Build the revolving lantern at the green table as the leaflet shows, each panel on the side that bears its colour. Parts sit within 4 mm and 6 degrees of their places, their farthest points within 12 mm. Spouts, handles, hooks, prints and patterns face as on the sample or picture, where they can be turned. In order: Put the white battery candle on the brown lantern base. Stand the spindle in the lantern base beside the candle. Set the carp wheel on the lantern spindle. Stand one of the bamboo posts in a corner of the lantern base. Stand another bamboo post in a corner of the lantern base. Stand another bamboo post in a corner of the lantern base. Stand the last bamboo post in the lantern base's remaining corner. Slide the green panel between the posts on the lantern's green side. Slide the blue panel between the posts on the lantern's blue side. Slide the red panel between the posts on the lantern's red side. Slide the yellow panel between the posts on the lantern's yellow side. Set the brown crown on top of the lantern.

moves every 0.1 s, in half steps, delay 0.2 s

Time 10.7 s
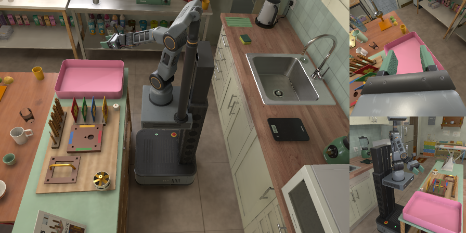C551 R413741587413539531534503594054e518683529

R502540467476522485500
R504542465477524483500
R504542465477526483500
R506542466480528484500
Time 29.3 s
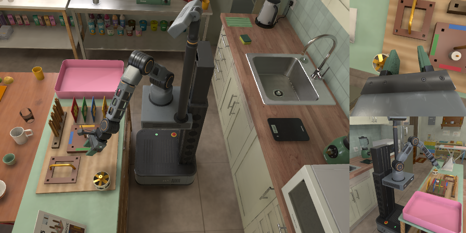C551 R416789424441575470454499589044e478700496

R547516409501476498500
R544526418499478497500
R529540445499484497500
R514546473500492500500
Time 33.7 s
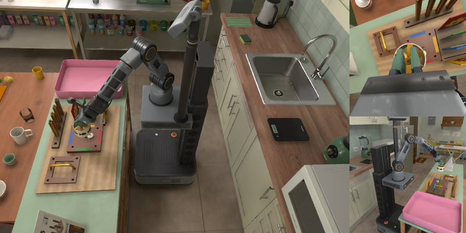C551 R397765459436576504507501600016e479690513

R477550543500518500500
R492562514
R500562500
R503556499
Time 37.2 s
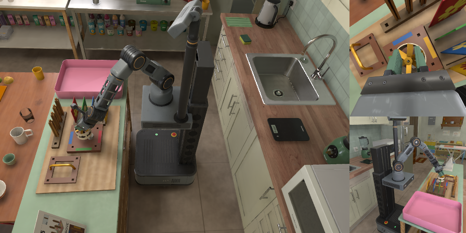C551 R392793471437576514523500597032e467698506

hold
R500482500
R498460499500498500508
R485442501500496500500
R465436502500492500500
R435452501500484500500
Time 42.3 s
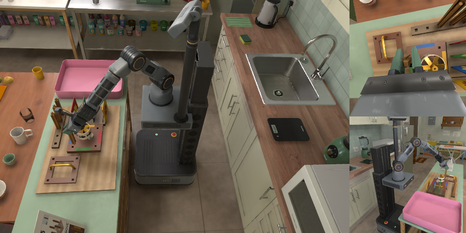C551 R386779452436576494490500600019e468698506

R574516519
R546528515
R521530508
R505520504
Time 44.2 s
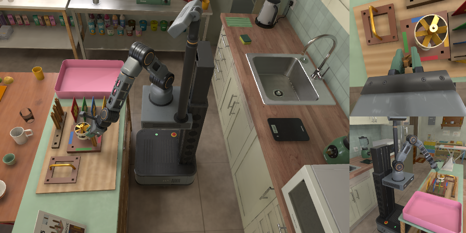C551 R409789456436576493490500600019e477693507

R496534500
hold
R496528500
hold
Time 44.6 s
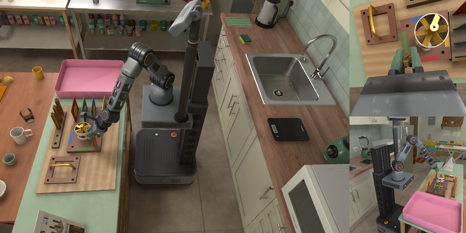C551 R409790456435576493490500599019e477693506

R496528500
R496536500
R494542500
R494538500
hold
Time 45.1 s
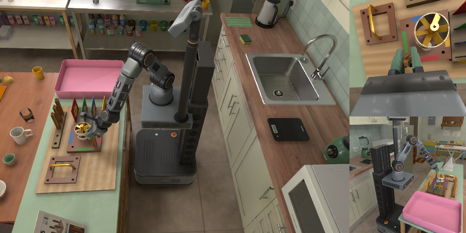C551 R409791456436576493490500600019e476694505

hold
R496522500
R497514501
R497506501
R499502502
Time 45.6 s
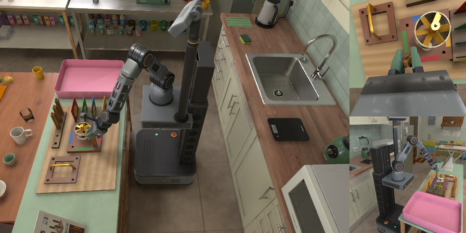C551 R409792456436576493490500600019e476694505

R499500502
R500498500500500500515
hold
hold
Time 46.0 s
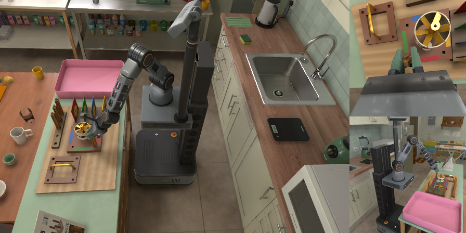C551 R409792456436576493490500600019e476694506

hold
hold
hold
hold
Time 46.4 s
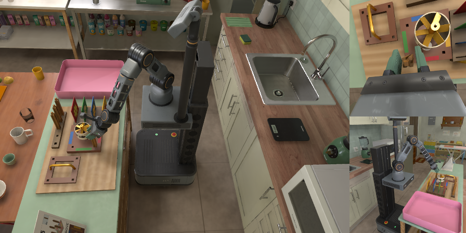C551 R409792456436576493490500600034e476694506

hold
R499480502
R499456502501500498506
R497434501
R490424505
R456442520
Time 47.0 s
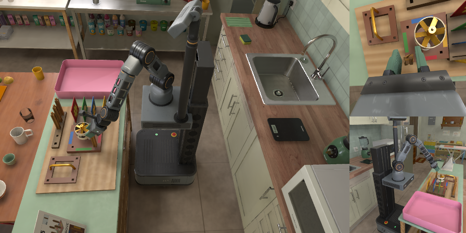C551 R409783456436577494490500600034e479691510

R421472539500498500500
R403492547
R401498548499498502500
R401500548
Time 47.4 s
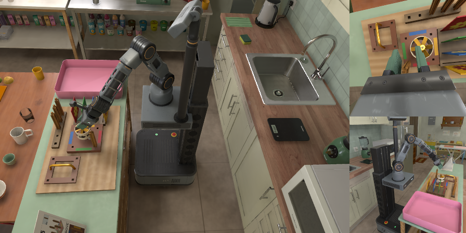C551 R394775463437577493489500599040e476690515

R401502548
R403502549
R402500551
R401502548
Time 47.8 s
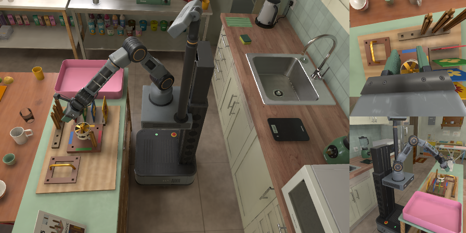C551 R372775473436577492489500599040e465695516

R406504546
R426516538
R450528526
R474528512
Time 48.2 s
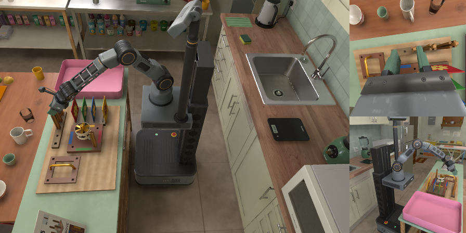C551 R352776483436577492488500599040e453702518

R493520502
R500510500
hold
hold
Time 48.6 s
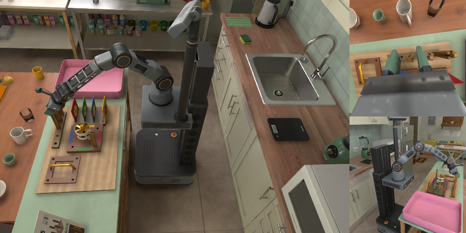C551 R349780485436576492489500599040e450705518

hold
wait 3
R500518500
R500534500
R500542500
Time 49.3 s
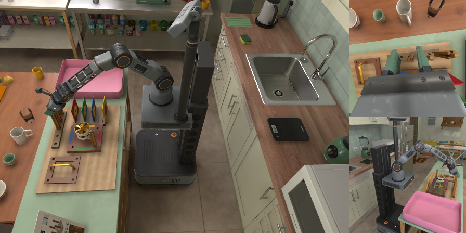C551 R349782485436576492489500599040e450706517

R502540501500500500490
R502536501
R500532500
R500518500
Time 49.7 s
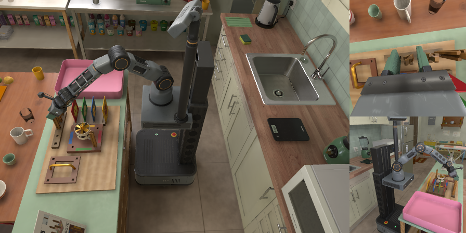C551 R349791485436576493488500599040e447709516

hold
hold
R500500500500498500470
hold
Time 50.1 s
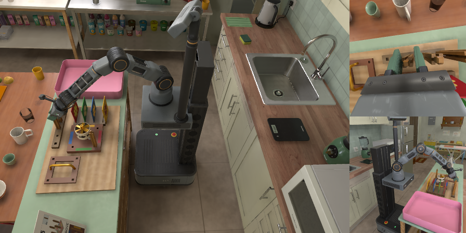C551 R349793485436576493489500599030e446710516

hold
hold
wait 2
R500480500
R502458501
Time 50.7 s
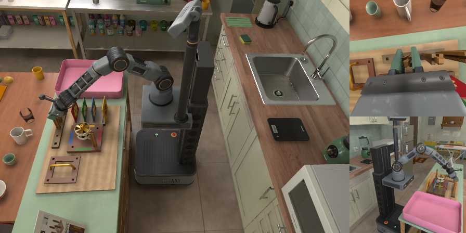C551 R349793485436576492488500599019e446710516

R515438501
R533430502500502500500
R566450501
R595480504501504498500
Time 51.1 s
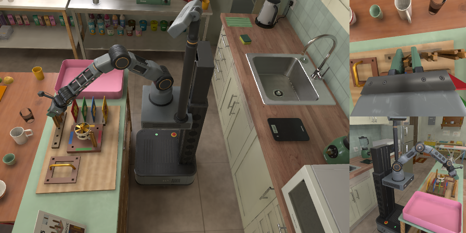C551 R350785485436576492488500599019e450706517

R605496505
R607502504
R609506505
R609506505500500500500
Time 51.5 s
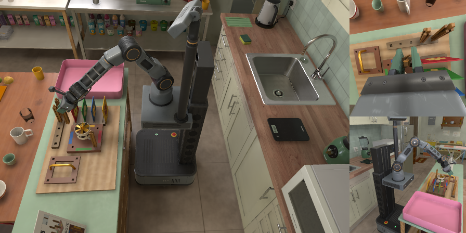C551 R369778486436576493490500599019e463694520

R609506505
R604508503
R580520502
R555532501
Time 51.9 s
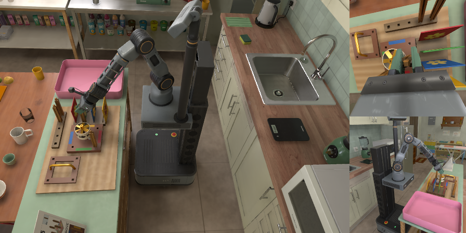C551 R396779487436576493490500599019e482685526

R527530502
R509520499
R500512500
hold
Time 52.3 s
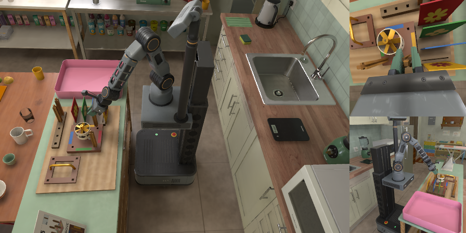C551 R406785487436577494490500599019e483685525

hold
hold
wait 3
R502502501
R502506501
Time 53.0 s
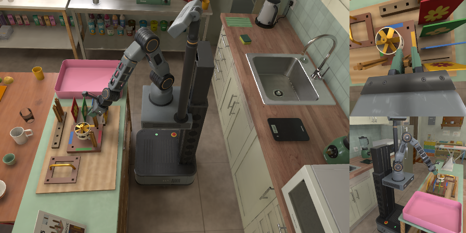C551 R406786487436577493490500599019e482685525

R500512500
R500518500
R500522500
R500524500
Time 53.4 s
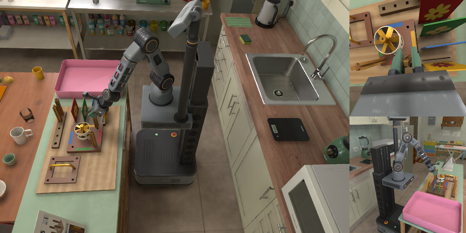C551 R406788487436577494490500599019e481686523

R500526500
R498534499
R496532499
hold
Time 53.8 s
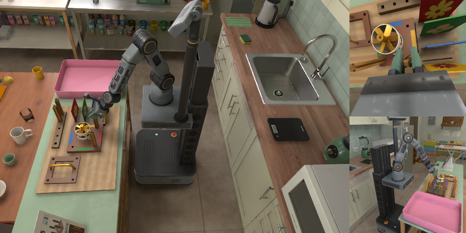C551 R406791487435576493490500599019e479687522

hold
hold
R496524500
R494530500
hold
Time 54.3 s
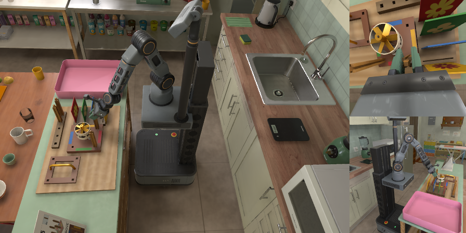C551 R406792487436576493490500599019e478687521

hold
R496520499
R498512499
R500506500
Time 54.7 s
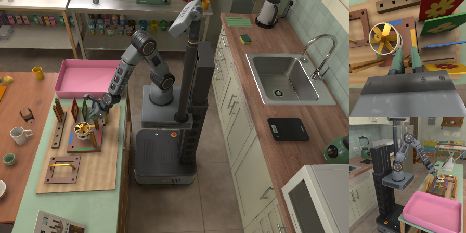C551 R406792487436576493490500599019e478687521

R500502500
R500500500
R500500500500500500515
hold
hold
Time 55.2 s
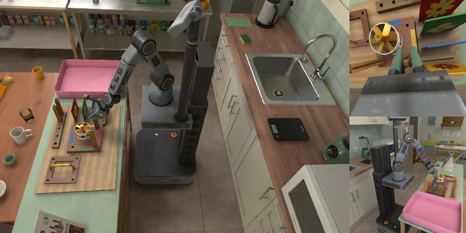C551 R406792487436577493490500599019e478687521

hold
hold
hold
hold
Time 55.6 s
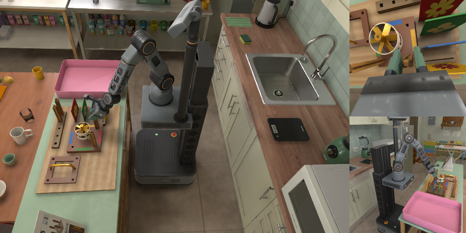C551 R406792487436576493490500599034e478687521

hold
R500480500
R500460500500500500506
R500440500
R493428502
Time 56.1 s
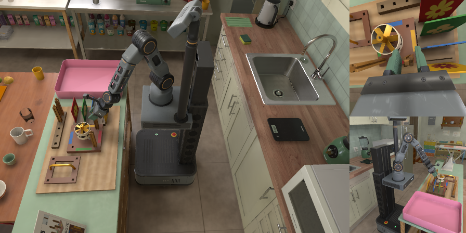C551 R406789487436576493490500599034e480687522

R463440507501502498500
R430462514
R408486517500504500500
R400496520
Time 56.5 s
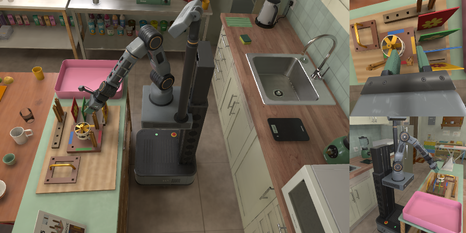C551 R401776488436577494491500600040e486684528

R400500522500504500500
R400502520502504501500
R399502520502504501500
R399502520499504502500
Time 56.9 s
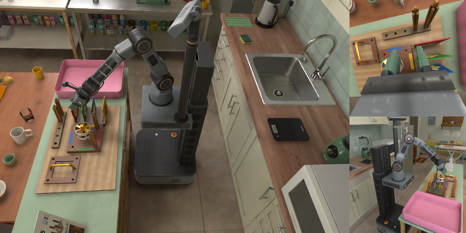C551 R376775493436577496494500600040e471689525

R400502520499506502500
R407506520
R429518514500502500500
R454530508
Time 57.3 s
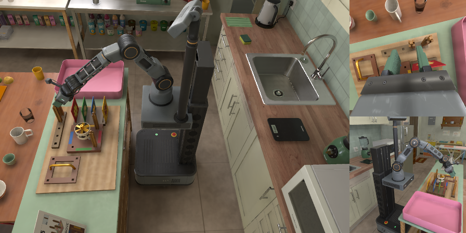C551 R357775497436576498497500600040e460696523

R479526505
R495518502
R500510500
hold
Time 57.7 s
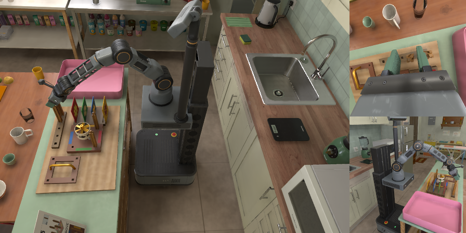C551 R348780498436577498498500600040e450703522

hold
hold
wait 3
R502516501
R500534500
